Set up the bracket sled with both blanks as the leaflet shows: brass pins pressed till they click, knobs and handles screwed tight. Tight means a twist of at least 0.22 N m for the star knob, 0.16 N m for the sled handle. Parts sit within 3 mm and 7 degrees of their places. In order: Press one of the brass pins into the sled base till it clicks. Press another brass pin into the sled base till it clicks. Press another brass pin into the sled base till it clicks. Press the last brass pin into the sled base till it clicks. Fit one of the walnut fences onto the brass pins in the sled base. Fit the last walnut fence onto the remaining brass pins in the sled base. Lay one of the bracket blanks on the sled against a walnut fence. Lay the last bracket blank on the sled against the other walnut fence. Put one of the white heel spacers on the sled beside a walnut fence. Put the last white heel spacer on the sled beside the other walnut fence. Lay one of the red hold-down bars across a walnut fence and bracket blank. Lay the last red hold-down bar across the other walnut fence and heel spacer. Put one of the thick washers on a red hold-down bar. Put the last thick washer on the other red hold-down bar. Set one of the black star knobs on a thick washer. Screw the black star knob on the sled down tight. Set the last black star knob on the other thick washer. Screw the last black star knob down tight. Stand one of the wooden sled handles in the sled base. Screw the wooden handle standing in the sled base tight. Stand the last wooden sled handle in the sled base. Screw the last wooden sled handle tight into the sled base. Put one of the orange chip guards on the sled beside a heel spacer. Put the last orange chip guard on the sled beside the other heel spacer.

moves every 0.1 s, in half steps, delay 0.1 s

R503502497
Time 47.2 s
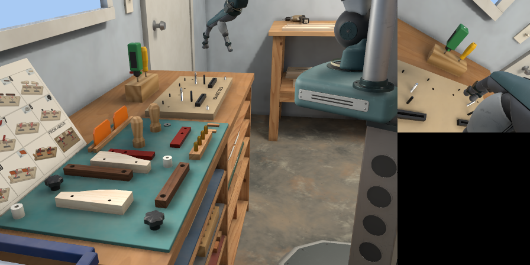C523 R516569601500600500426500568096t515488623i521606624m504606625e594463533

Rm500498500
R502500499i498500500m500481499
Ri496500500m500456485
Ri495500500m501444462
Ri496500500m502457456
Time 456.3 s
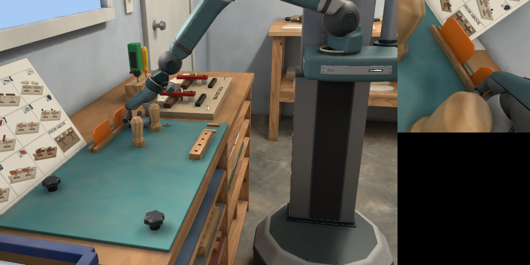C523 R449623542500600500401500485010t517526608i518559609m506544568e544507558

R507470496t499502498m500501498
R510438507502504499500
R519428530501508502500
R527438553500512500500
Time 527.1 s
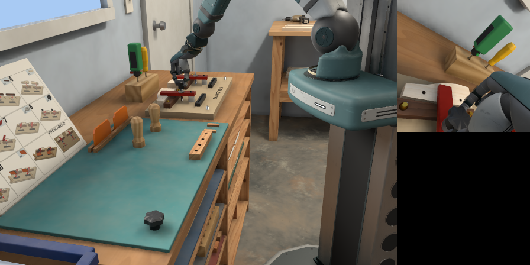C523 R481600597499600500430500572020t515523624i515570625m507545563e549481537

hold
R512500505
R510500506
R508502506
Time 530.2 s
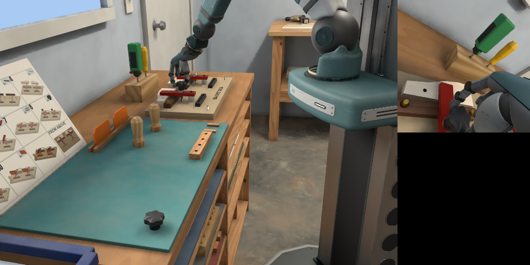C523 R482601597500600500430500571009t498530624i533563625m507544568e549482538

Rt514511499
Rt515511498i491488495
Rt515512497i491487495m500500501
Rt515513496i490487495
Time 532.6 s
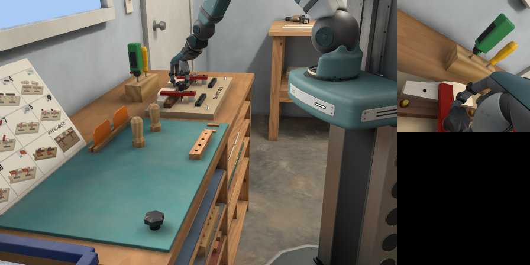C523 R481601597500600500430500571015t503525625i528566626m507544570e549482538

Rt515516495i492485495
Rt513518495i493484495
Rt511519495
Rt504500500i496500500
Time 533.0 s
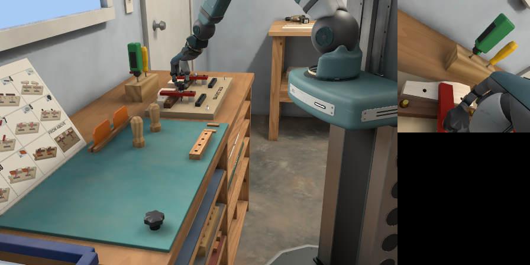C523 R481601598500600500430500571019t514523625i517570626m507544570e549482538

Rt502498499i498503500
Rt501496499i499504500
Rt498497499i502503499
Rt490498500i509501500
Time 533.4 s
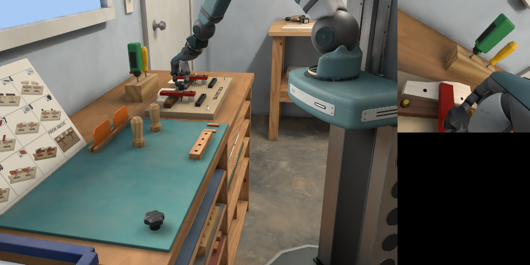C523 R481601597500600500430500571024t517520624i514574626m507544570e549482538

R510500506t483503500i516497500
Rt481507500i518493500
Rt488509500i512491500
Rt499513500i502488499
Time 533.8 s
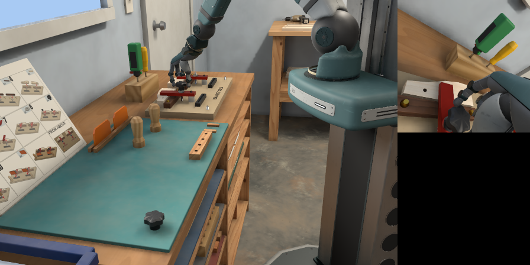C523 R482601597500600500430500571020t499523624i532570626m507544570e549482538

Rt508516499i493484497
Rt512517498i491483495
Rt514511499i492486496
Ri492487496
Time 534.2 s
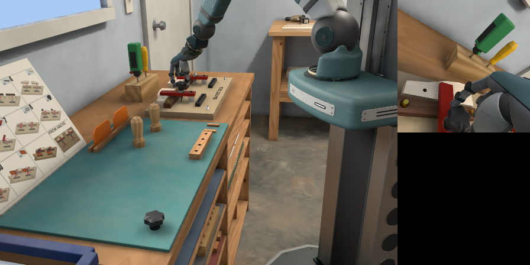C523 R482601597500600500430500571009t499530624i532564626m507544570e549482538

Rt514511498i490487495
Rt515512497i490487495
Rt515513496i490486494
Rt515515496i491485495
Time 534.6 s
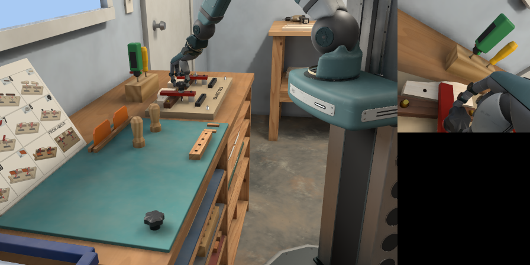C523 R481601597500600500430500571014t503526625i527567626m507544570e549482538

Rt515516495i493484495
Rt513518495i495483495
hold
Rt503499500i497501500
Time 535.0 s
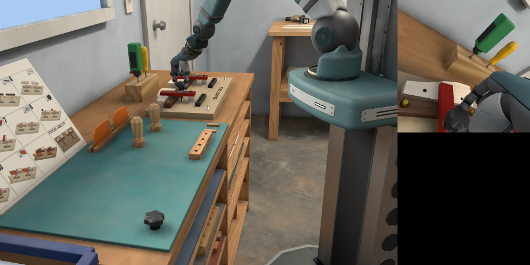C523 R481601597500600500430500571020t516523625i516571626m507544570e549482538

Rt501496499i499504500
R509500504t499495500
Rt493497500i506502500
Rt485501500i514498500
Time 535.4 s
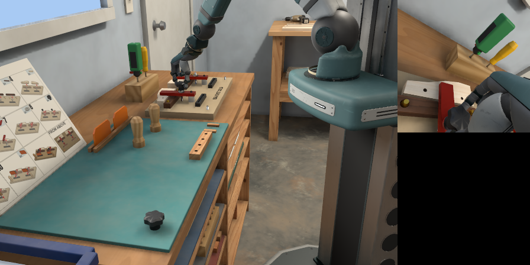C523 R482601597500600500430500571025t517519624i514574626m507544570e549482538

Rt480506500i518494500
Rt485509499i515491499
Rt494511500i505490499
Rt505515499i496486497
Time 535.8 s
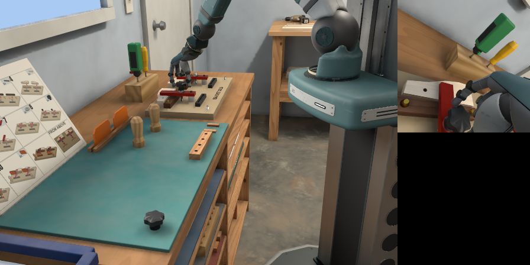C523 R482601597500600500430500571017t497525624i533568625m507544570e549482538

Rt511517499i491483496
Rt514511499i492486496
hold
Rt514511498i492487495
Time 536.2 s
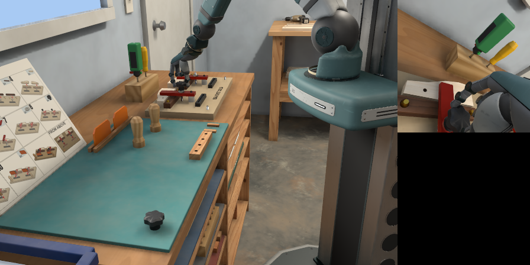C523 R482601597500600500430500571010t500529624i531564625m507544570e549482538

Rt514512497i491487495
Rt515513497i490487495
Rt516514496i491486495
Rt515515495i492485495
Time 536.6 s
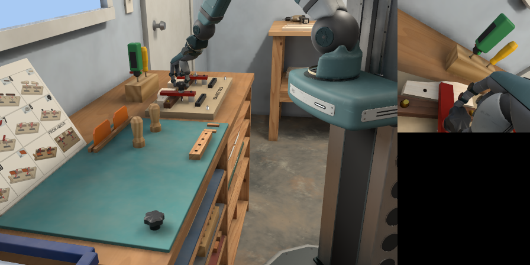C523 R481601597500600500430500571016t505525625i525568626m507544570e549482538

Rt514517495i494483495
hold
Rt505500500i497500500
Rt503497500i499503500
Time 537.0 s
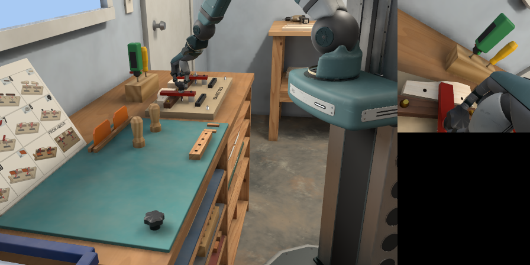C523 R481601597500600500430500571020t516523625i515571626m507544570e549482538

Rt501495500i499504500
Rt497496499i503502499
Rt488499500i510499500
Rt482504500i517495500
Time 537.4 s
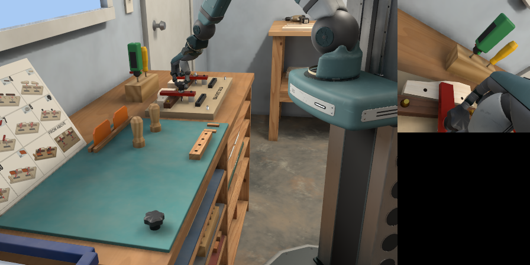C523 R482601597500600500430500571026t516519624i516574625m507544570e549482538

Rt481508500i517492500
Rt490510500i510491500
Rt501514499i499488498
Rt510517498i492484496
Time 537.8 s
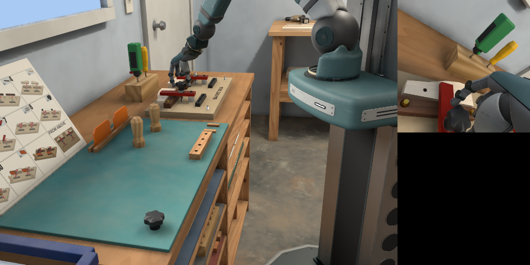C523 R482601597500600500430500571016t496525625i534567626m507544570e549482538

Rt512516498i491484495
Rt514511499i492487496
Rt514510499
Rt515511498i492487495
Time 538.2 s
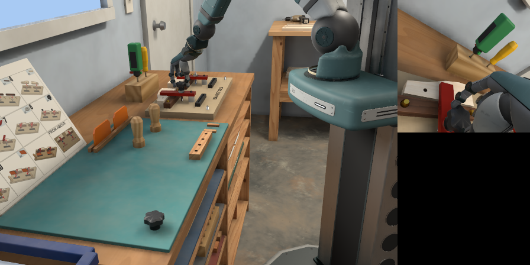C523 R482601597500600500430500571010t500529624i531565625m507544570e549482538

Rt515512497i491487495
Rt516513496i491487495
Rt515515496i491485495
Rt514516495i493484495
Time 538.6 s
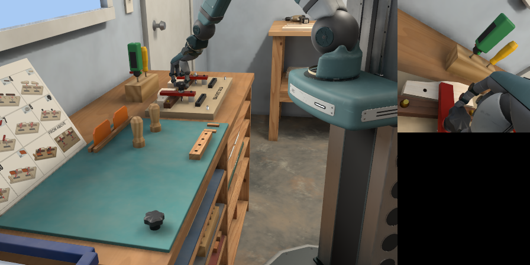C523 R481601597500600500430500571017t507525625i523569626m507544570e549482538

Rt512518495i495483495
hold
Rt503498499i498502500
Rt501495499i499505500
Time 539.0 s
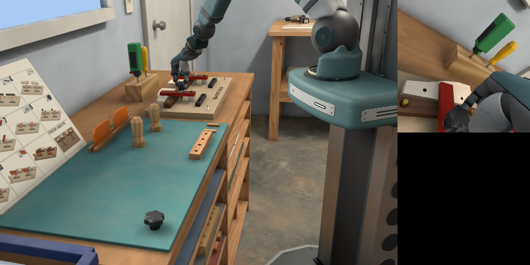C523 R482602598500600500430500571019t517523625i514570625m507544570e549482538

Rt498495500i501504500
Rt492497500i508502500
Rt484502500i515497500
Rt481507500i518493500
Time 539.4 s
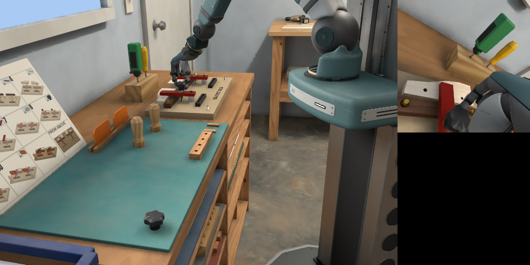C523 R482601597500600500430500571026t513519624i518575626m507544570e549482538

Rt486509500i513491500
Rt497512500i504489499
Rt507516499i495485497
Rt512517498i491483495
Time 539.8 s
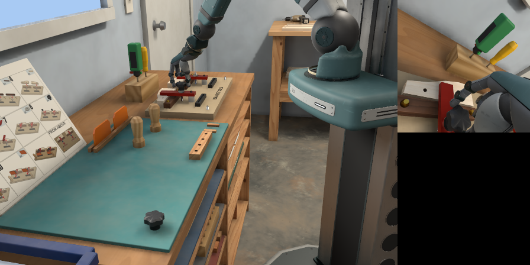C523 R482601597500600500430500571011t498528624i533564625m507544570e549482538

Rt514511499i492487496
Ri492487496
Rt515511498i491487495
Rt515512497i491487495
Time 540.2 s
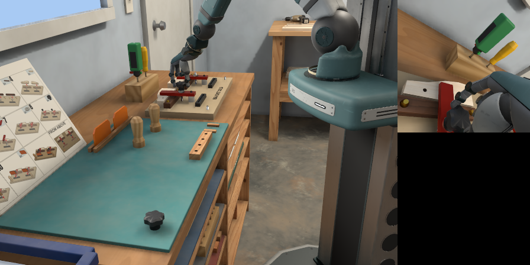C523 R482601597500600500430500571012t501528625i531564626m507544570e549482538

Rt515513496i490487494
Rt515515496i491486495
Rt514516495i492485495
Rt512517495i494483495
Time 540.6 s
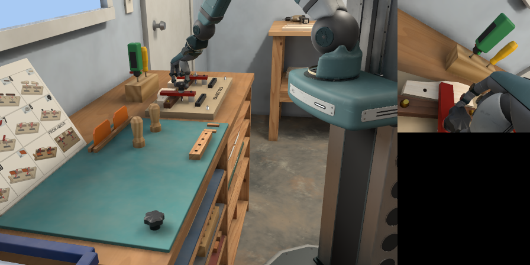C523 R481602597500600500430500571018t510524625i521569626m507544570e549482538

Rt510518495
Rt503499500i497501500
Rt501496499i499504500
Rt500495500i500504500
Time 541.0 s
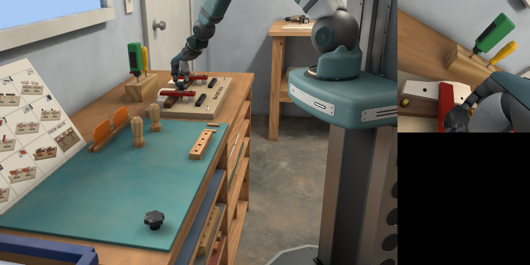C523 R482602597500600500430500571021t517523625i514572626m507544570e549482538

Rt495496500i505502500
Rt486500500i512499500
Rt481505500i518495500
Rt482508500i516492500
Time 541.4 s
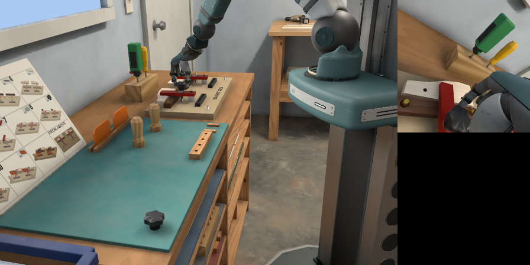C523 R482601597500600500430500571025t509519624i522574626m507544570e549482538

Rt492510500i508490499
Rt504514499i498487498
Rt512518498i492483496
Rt514512499i491486496
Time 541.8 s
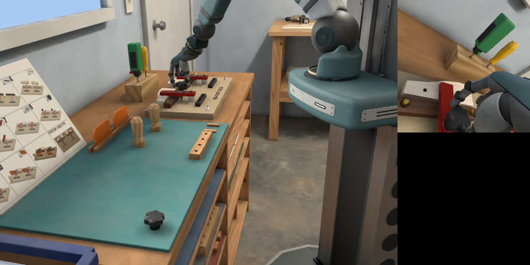C523 R482601597500600500430500571010t498529624i533564625m507544570e549482538

Rt514511499
Ri491487495
Rt514512497i491487495
Rt515514497i491487495
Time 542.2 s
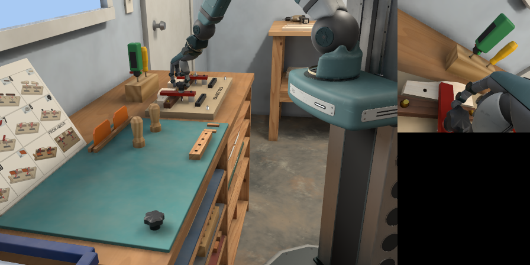C523 R481601597500600500430500571013t502527625i530565626m507544570e549482538

Rt515515496i491486495
Rt514516495i492485495
Rt513517495i493483495
Rt511518494
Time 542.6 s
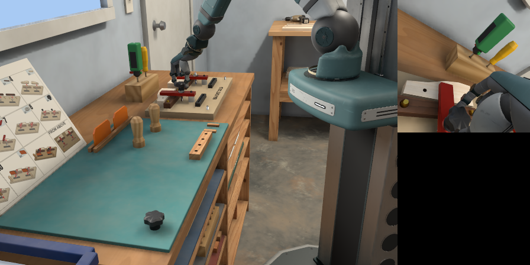C523 R481601597500600500430500571019t511523625i520570626m507544570e549482538

Rt504500499i496500500
Rt502497499i499502500
R509500504t500495500i499504500
Rt497496500i502503500
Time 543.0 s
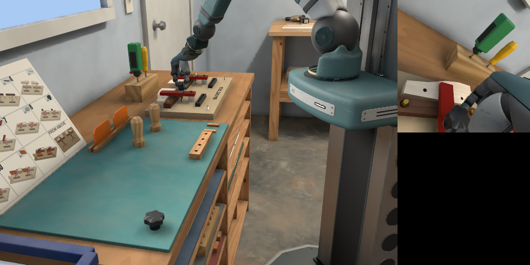C523 R482601597500600500430500571022t517521624i514573626m507544570e549482538

Rt490499500i509501500
Rt483504500i516496500
Rt481508500i518492500
Rt488509500i512491499
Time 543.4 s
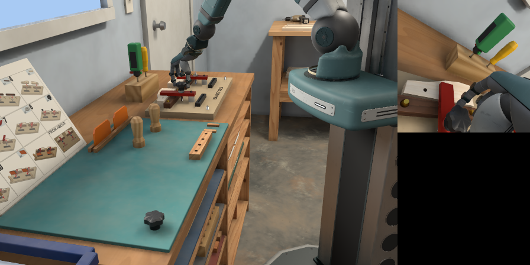C523 R482602597500600500430500571025t508519624i523574626m507544570e549482538

Rt499512499i502488498
Rt509516499i493485497
Rt512517498i491483495
Rt514511499i492487496
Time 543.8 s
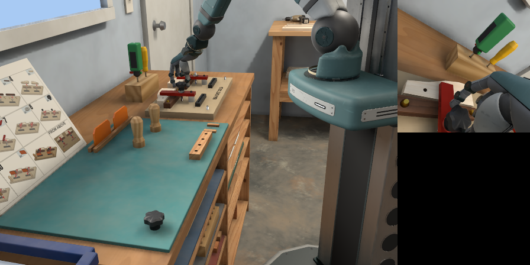C523 R482602597500600500430500571010t498530624i533564625m507544570e549482538

Rt514511499i492487496
Rt515511498i491487495
Rt515512497i490487495
Rt515514496i490486495
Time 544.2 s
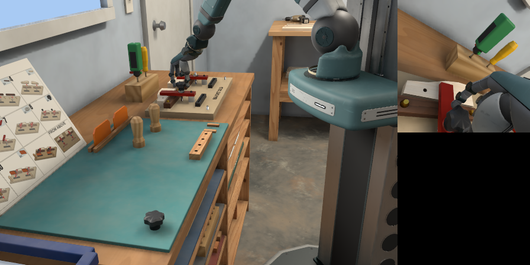C523 R481601597500600500430500571013t502527625i530566626m507544570e549482538

Rt515515496i490485495
Rt514517495i492484495
Rt512518495i494483495
hold
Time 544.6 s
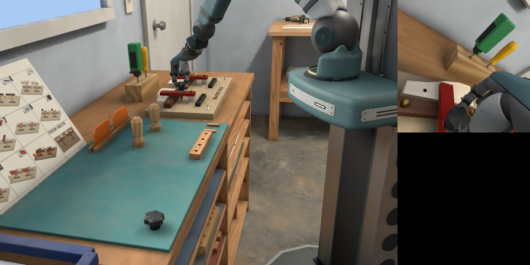C523 R481602597500600500430500571019t512523625i519570626m507544570e549482538

Rt503499499i498501499
Rt500495499i499504500
Rt499495500i500504500
Rt493497500i506502500
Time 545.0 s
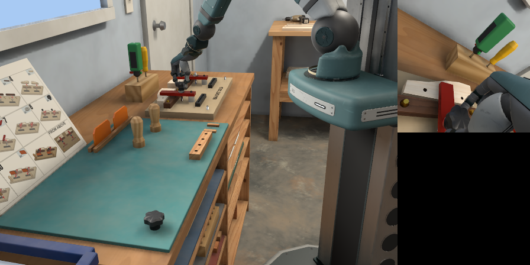C523 R482602597500600500430500571023t517521624i514573625m507544570e549482538

Rt485501500i514498500
Rt480507500i518494500
Rt484509500i515491500
Rt495511500i506490499
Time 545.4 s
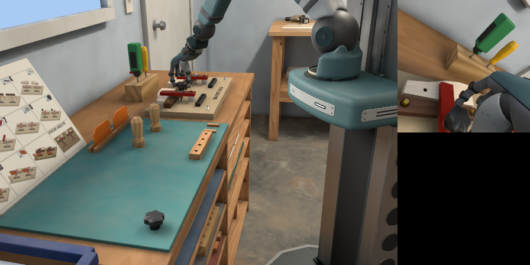C523 R482602597500600500430500571024t504520624i527573626m507544570e549482538

Rt506515499i496486497
Rt512517498i491483495
Rt514511499i492486496
Ri492487496
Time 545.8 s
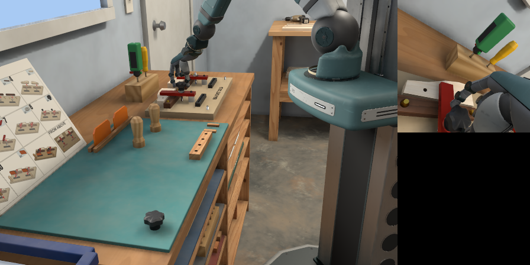C523 R482602597500600500430500571010t499530624i532564625m507544570e549482538

Rt514511499i491487496
Rt514512497
Rt515513496i491486495
Rt515514496i491486495
